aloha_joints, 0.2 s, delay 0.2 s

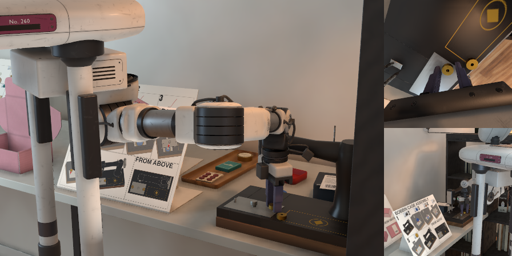R joints 84 100 -98 123 94 -78 53, 613 -159 924, 1 0 -100, -26 -97 0, 32. Torso joints 682. Base. Camera -306 -1258 1505, 50 82 -26, 85 -52 0
[1.463, 1.744, -1.705, 2.152, 1.638, -1.362, 0.930, 0.29, 0.682, 0.000, 0.000, 0.000]

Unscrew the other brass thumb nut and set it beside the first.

[1.462, 1.762, -1.711, 2.151, 1.652, -1.349, 1.654, 0.00, 0.680, 0.000, 0.000, 0.000]
